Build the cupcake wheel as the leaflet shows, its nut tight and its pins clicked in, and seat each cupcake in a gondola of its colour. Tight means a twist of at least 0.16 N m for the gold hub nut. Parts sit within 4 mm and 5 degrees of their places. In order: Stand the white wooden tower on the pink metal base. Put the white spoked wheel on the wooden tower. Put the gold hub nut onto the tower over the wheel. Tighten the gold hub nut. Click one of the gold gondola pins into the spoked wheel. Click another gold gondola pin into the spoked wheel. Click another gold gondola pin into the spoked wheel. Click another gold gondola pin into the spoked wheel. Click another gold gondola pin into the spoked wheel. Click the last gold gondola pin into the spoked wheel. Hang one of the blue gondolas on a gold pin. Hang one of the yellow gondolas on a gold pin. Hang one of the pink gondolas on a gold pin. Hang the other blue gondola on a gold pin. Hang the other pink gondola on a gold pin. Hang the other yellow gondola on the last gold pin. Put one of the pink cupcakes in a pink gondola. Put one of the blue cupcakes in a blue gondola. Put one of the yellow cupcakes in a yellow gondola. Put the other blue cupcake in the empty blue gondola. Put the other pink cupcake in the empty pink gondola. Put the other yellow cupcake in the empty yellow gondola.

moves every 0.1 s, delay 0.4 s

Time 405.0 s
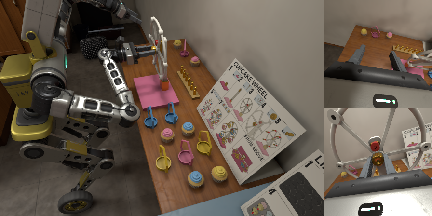C545 R490628476596498527526524406032e462665405 L470619540575558531533507406070e372597567

hold
hold
R499502502520499506500
R499502502540499512500e478521513
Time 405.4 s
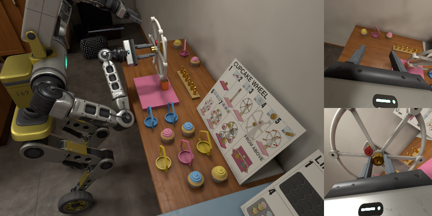C545 R491628476596499526519572433032e457673408 L470619540575558531533507406070e372597567

R500502502541499512500
R499502501534499510500
R499501501531499510500e482513512
R499501502532499510500
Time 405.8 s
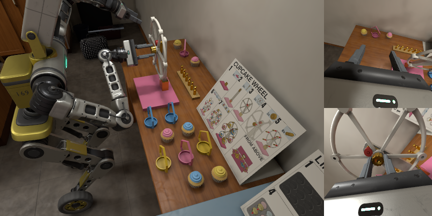C545 R491628476596499526515586451032e452678411 L470618540575558531533507406070e372597567

R499501502532499509500e481512512
R499501502530499509500
R500502501519500506500
hold
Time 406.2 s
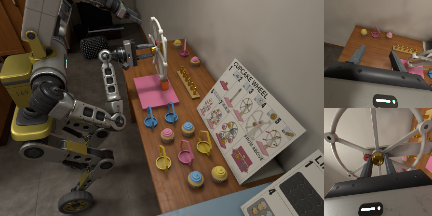C545 R491628476596499526500600501032e443684416 L470619540575558531533507406070e372597567

hold
R499502502509499503500
R499502502518499506500e489504506
R499502502520499506500
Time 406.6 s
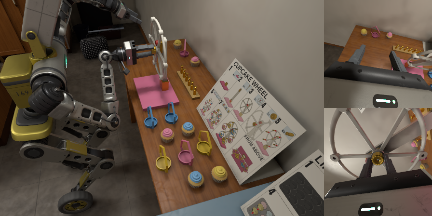C545 R491628476596499526492593535033e438687419 L470618540575558531533507406070e372597567

R499501502517499505500
R499501502511499504500
hold
hold
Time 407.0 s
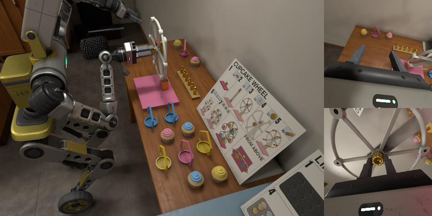C545 R491628476596499526487583554033e434689421 L470618540575558531533507406070e372597567

R499500503501499501522
hold
hold
hold
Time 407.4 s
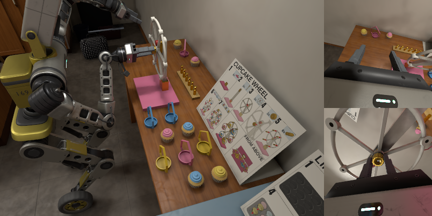C545 R491628476596499526484578561033e432689422 L470619540575558531533507406070e372597567

R499499500
R494499499
R489500497
R483500495e496504498
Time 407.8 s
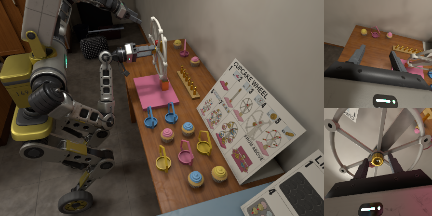C545 R491628477596500527483577562055e432689423 L470619540575558531533507406070e372597567

R480501494e495504498 L501501500500501500460
R482502495499499500500 L507504500500503499460
R486502495499498500500 L514510500501506499460
R495506494498495501500 L523518499501510499489
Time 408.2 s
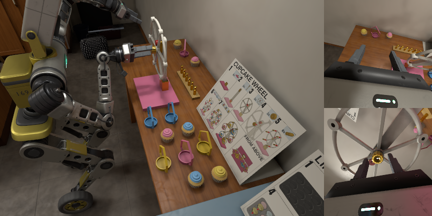C545 R486628475596500527483577562055e430690423 L470619540575558531533507406070e372597567

R502509494497492502500 L531524498500513498500
R509512493495488503500 L537530497499516498500
R514515493494485504500e511505469 L539535495497517498500e518512502
R516516491494484504500e514503464 L538539491495516499500e521511499
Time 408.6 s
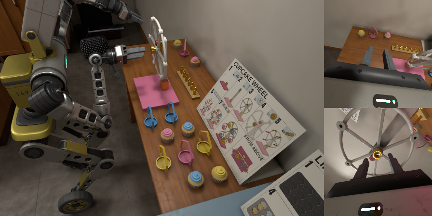C545 R480630472594501533479578559055e428692420 L478624540579557522522508403029e374599568

R516515488494484504500e514501461 L534541488493515501500e525511498
R513513484494483504500 L531543485491513503500e528512496
R510510479494483504500 L529544482491512504500e532512493
R507508474494483504500 L528542478495512505500
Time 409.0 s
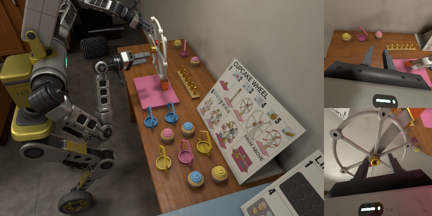C545 R486637469585510552463581545055e432694408 L495641537583556499498502400029e383605569

R505506472493483504500 L527537476500512505500
R503505469493483504500 L525531475505511504500
R501503466494483504500 L523526477507509503500
R499502464494483504500 L519521483506506502500
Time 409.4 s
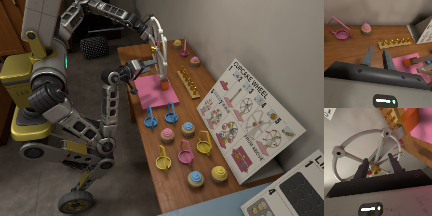C545 R490641460570519569450582528055e438692388 L506657530577560480482492402029e397610565

R499501463494483504500 L515516489504503501500
R498500466495485504500 L511511494502502501500
R497499469496487504500 L507506496
R497499475496489503500 L503502499
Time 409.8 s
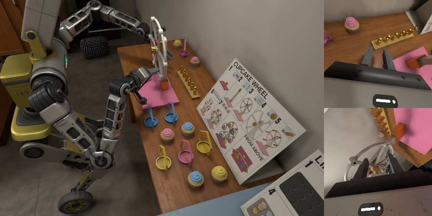C545 R491642445550530581441581506055e440686368 L516669521571566475469498405029e411615558

R498499480497492502500 L501501500
R498499487498495501500
R499500492498497501500
R500500496
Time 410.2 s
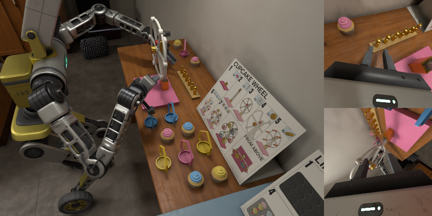C545 R490642431531538587438578488055e440680358 L519673519570567475467500406029e415618555

hold
hold
hold
hold
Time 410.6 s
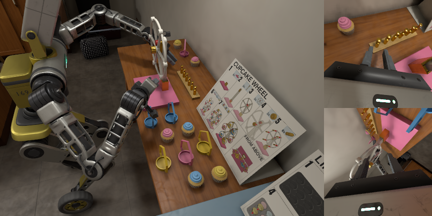C545 R490641426526541588438576483055e440678356 L519673519570567475467500406029e415618555

L506505498
L513510496
L518515494500499499500
L520518493
L518517494
L515513495
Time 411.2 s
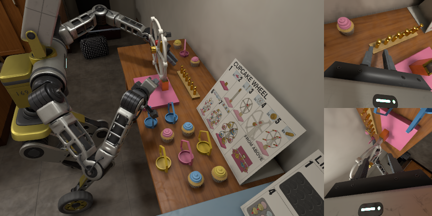C545 R490642426526541588438576483055e440678356 L522675518570567475467500406029e418620553

L510508497
L506505498
L503503499
hold
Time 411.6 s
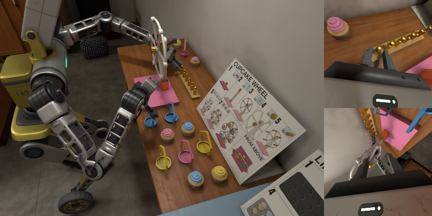C545 R490642426526541588438576483055e440678356 L530682515570567476468500405029e424626547

hold
L500500500500500500472
hold
hold
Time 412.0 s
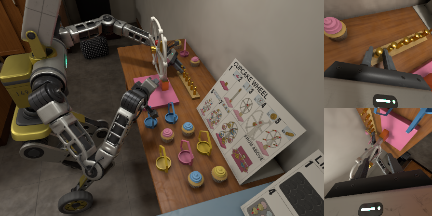C545 R490642426526541588438576483055e440678356 L532684515571567476468500405029e425628545

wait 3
L500494500
L500487500
L500482500
L499481500
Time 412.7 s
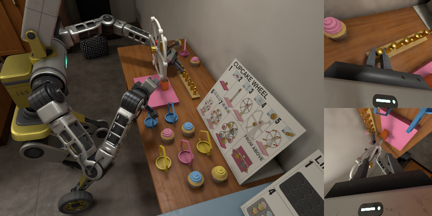C545 R490642426526541588438576483055e440678356 L532684515571567476468500405015e426628545

L499483500499502498500
L500485500498503496500
L499487500496504493500
L498486499495506490500
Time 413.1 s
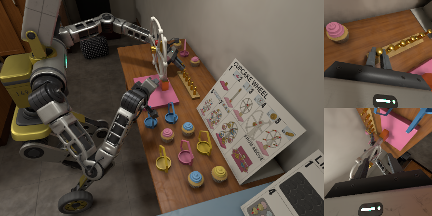C545 R490642426526541588438576483055e440678356 L532677515571567476468500405015e425624546

L497485499494508487500
L497484499493509486500
L496484500493508485500
L494484500493508485500
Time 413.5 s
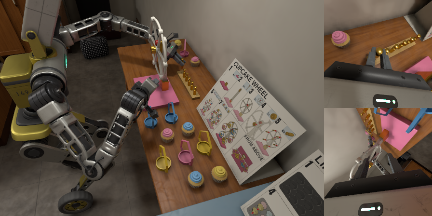C545 R490642426526541588438576483055e440678356 L531670514575558468462499408015e421626551

L490485500494508484500
L486486500496507483500
L481486500497505483500
L476486499498503482500
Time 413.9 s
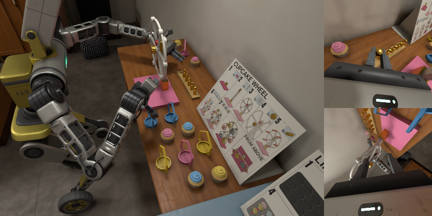C545 R490642426526541588438576483055e440678356 L530664514580539455451499413015e415639556

L472487499500502481500
L468488499501501482500
L465489499502500482500
L464490499503499482500
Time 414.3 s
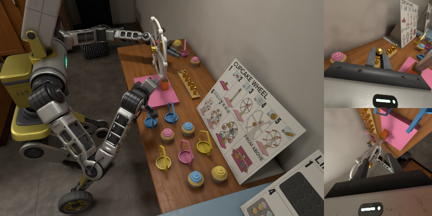C545 R490642426526541588438576483055e440678356 L521657514583512445444509417015e405653560

L462491499504498482500
L461491498504497482500
L460491497504496482500
L461491497504495483500
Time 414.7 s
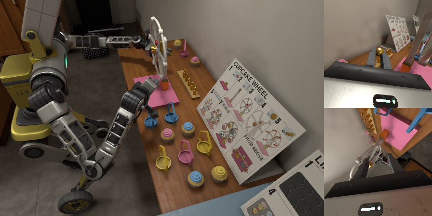C545 R490642426526541588438576483055e440678356 L506652514584491446449526418015e390667560

L462490496503495483500
L463489495503494483500
L464487494503493483500
L467484491502492484500
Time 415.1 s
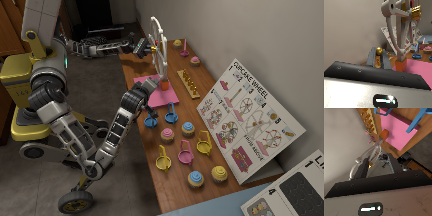C545 R490642426526541588438576483055e440678356 L490648514582475449462542417015e374682553

L472482488500490485500e485522460
L478479486499489486500e491519458
L486477486497488488500e500516459
L493477486496488491500e507513463
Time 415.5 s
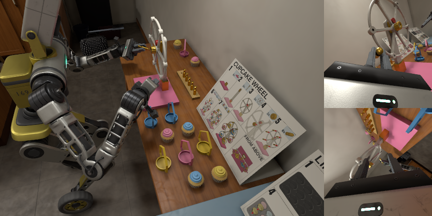C545 R490642426526541588438576483055e440678356 L472642511578455458486554417015e362695537

L500480488496489493500e513510468
L506483492497491494500
L512488496498494495500
L516492500499496497500
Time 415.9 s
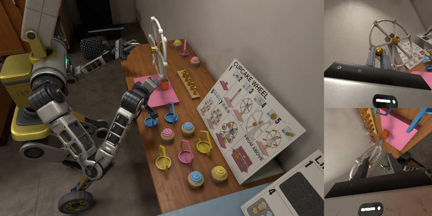C545 R490642426526541588438576483055e440678356 L465634506576441472509552415015e361702520

L514496501499498499500
L508499502
L504501501
hold
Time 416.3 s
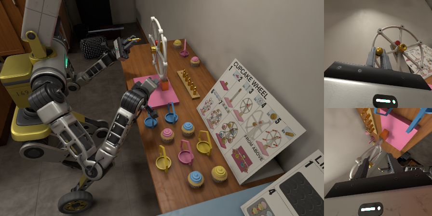C545 R490642426526541588438576483055e440678356 L470626503573433484524547415015e370704510

hold
hold
hold
L506499502500501500500
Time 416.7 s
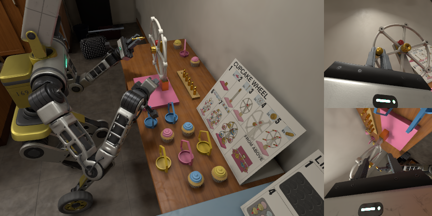C545 R490642426526541588438576483055e440678356 L472626504573433485525547415015e372704510

L511499503500502500500
L511500503
L508500502
L508500502500501501500
L508500502
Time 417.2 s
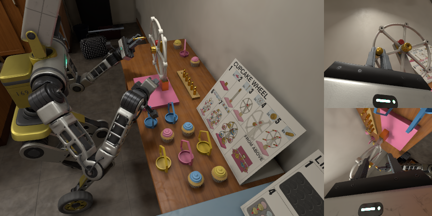C545 R490642426526541588438576483055e440678356 L475626505573433483523547415015e375703511

L507500502
L506500502500501501500
hold
hold
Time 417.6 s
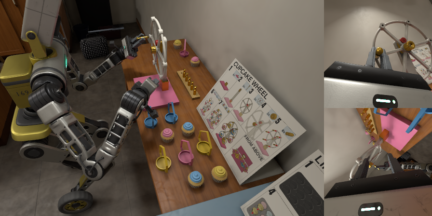C545 R490642426526541588438576483055e440678356 L478626505573434483522547414015e378702512

hold
L504501502
hold
hold
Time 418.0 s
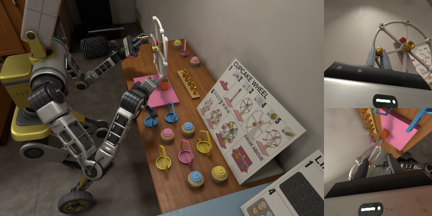C545 R490641426526541588438576483055e440678356 L479626506573434481521547414015e379702514

L503501501
L503501502
L503501503
L503500502
L504499501
L504500500
hold
L503501501
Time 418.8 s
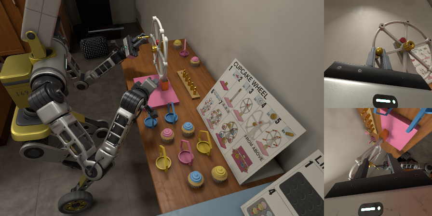C545 R490641426526541588438576483055e440678356 L479626506573434481520547414015e379702514

L503502501
L503503501
hold
L503503502
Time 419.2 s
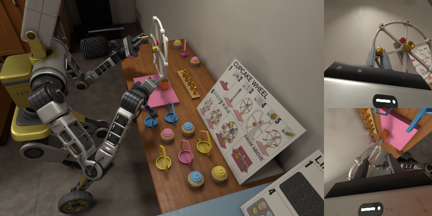C545 R490641426526541588438576483055e440678356 L479626505573434482521547414015e379702514

L503504503
L503503503
hold
L503501503
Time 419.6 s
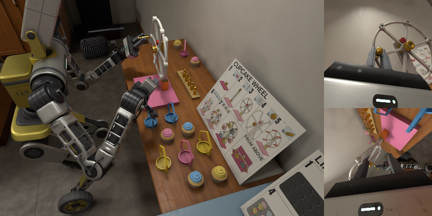C545 R490641426526541588438576483055e440678356 L479626506573434482521547414015e379702513

L503500503499499501500
L503499502
L503498502
L503498502
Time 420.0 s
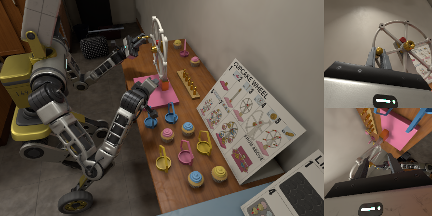C545 R490641426526541588438576483055e440678356 L479626506573434481520547414015e379702513

L503497502
L503497501
hold
hold
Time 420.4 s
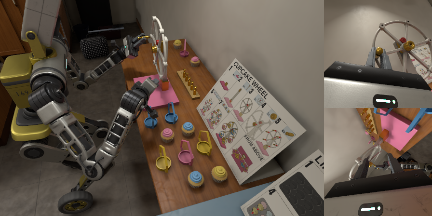C545 R490641426526541588438576483055e440678356 L479626506573434482520547414015e379702514

L501500501
L502500501
hold
L503500502
hold
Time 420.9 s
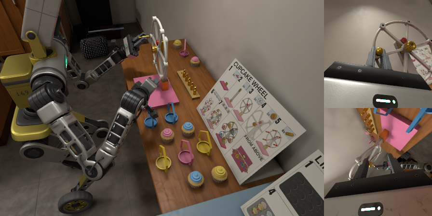C545 R490641426526541588438576483055e440678356 L479625506573434482521547414015e379702515

L503501502
hold
L503500501500499501500
L503500501
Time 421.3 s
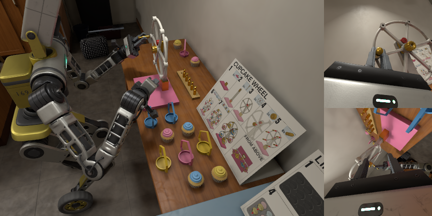C545 R490642426526541588438576483055e440678356 L480625506573434482521547414015e380702514

L503501502
L504501502
hold
L504501502
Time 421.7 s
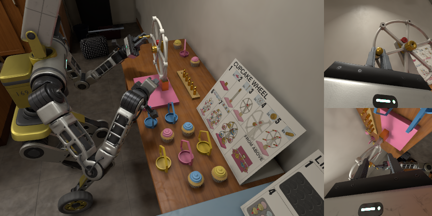C545 R490641426526541588438576483055e440678356 L480625506574435482521547414015e380702515

hold
hold
hold
L501500500500500500500
hold
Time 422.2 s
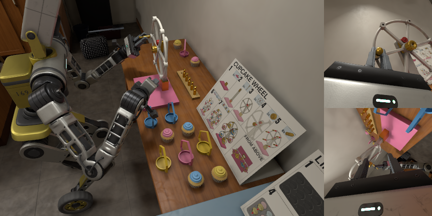C545 R490642426526541588438576483055e440678356 L480625506573434482521547414015e381702515

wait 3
L504500501
L506500502
L507499503
L507499503
L506499503500499501500
hold
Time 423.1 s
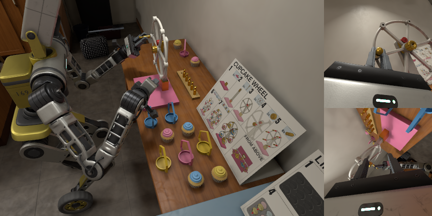C545 R490641426526541588438576483055e440678356 L481625506573434481521547414015e381702514

L504500502
hold
R501500500500500500473 L503500502
R502499499499501498500 L500501501500498500500
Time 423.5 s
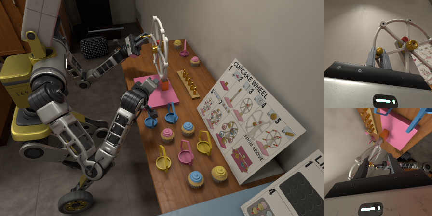C545 R490641426526541588438576483055e440678356 L482625506574435481520547414015e382701516

R503498498497502495500 L497503501500497499500
R504496496495503491500 L497504500
R506495495493504488500 L497503499500499499518
R507494494493505486500 L497501499
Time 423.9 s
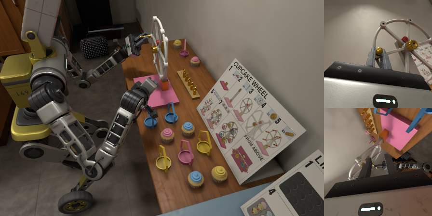C545 R490641426527541587439577483028e440678356 L482625506573435482521548415015e381701515

R508493494492505484500
R508493494492505483500 L495502500
R508493494492505484500 L489505500
R507493494492505484500 L482508499
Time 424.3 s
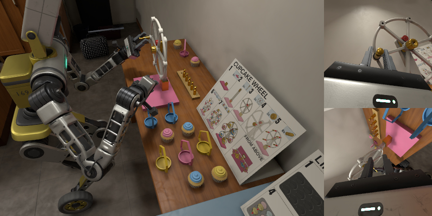C545 R493639424541543580454586478028e440675353 L480626506573434483523547415033e380702510

R507493495492505484500 L477510500
R507493496492504484500 L476511503
R508494496492504483500 L478509508501502500500
R508494496492504483500 L484503519503506499500
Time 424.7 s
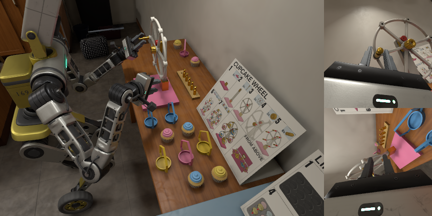C545 R496636421556541572472591470028e440673351 L476628506573434483523547415033e375703508

R507493497492504483500 L491497531505509499500
R507493497492503484500 L499492535506512499500
R507493497492503484500 L505489532505512499500
R508494498492503483500 L507489526504510499500
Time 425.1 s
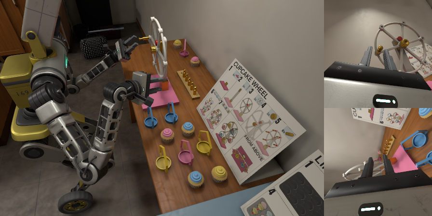C545 R500633420570533564494591460028e438673349 L466632510572434479520549415033e365704509

R507495498492503483500 L507491519504508500500
R507494499492502483500 L506493512503505500500
R507494499492502483500 L504496507501503500500
R507495499493502483500
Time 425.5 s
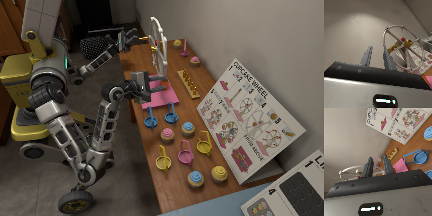C545 R503630418581519556517583447028e436674348 L468627525565436460505556417033e371699527

R506495500492501483500
R507495501492501483500
R507495502492501483500
R506496502492500483500
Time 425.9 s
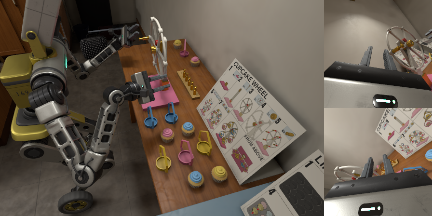C545 R506627418585506552533571438028e432677348 L469626528564437456501558418033e374697533

R506496502492499483500
R506496503492499483500
R506497504492499483500
R505498505492499484500
